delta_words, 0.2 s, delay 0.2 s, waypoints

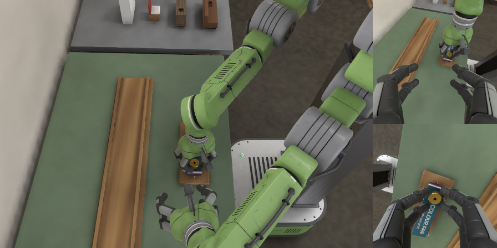R 47 863 433, 0 100 0, -93 0 -36, 20, tips 18 -18 147, 18 18 147, -18 18 147, -18 -19 147. L 13 731 268, -18 70 69, 97 0 25, 67, tips 18 42 147, 18 -41 147, -18 -42 147, -18 42 146. Base. Camera 931, 2 84 55, 100 -3 0

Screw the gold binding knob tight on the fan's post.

R right 1 down 1 ccw 49 open 1t500500500i500501500m500500500r500500500 L down 1 tipaway 0 close 1t500500500i500500500m500501500r500500500 B500500500
